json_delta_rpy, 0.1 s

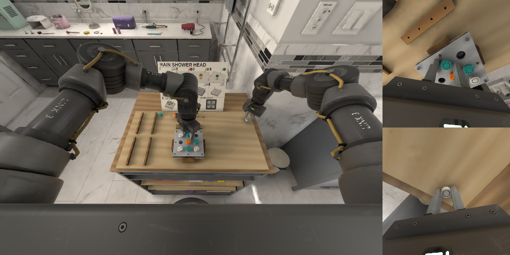R 637 -358 30, 0 0 -100, 71 70 0, 25. L 482 14 92, 0 0 -100, -71 -70 0, 35. Base. Head 0 54. Camera 123 0 652, 58 0 -81, 0 -100 0

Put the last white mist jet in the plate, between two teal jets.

{"right": {"position": {"x": -2.6, "y": 4.7, "z": 11.0}, "grip": 0.17}, "left": {"position": {"x": 6.1, "y": 5.8, "z": 9.8}, "rotation": {"roll": 0.0, "pitch": 0.1, "yaw": -1.5}, "grip": 0.38}}
